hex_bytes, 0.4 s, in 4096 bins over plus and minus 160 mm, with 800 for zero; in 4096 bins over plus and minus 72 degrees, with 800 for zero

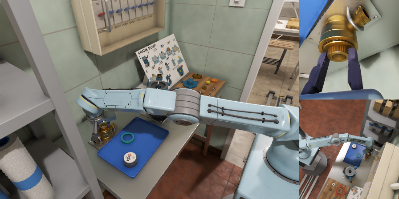R -239 549 560, -11 95 29, -94 0 -35, 34. Camera 625, -2 59 81, 100 3 0

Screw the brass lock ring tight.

84C81E7E674C7FF5C9546
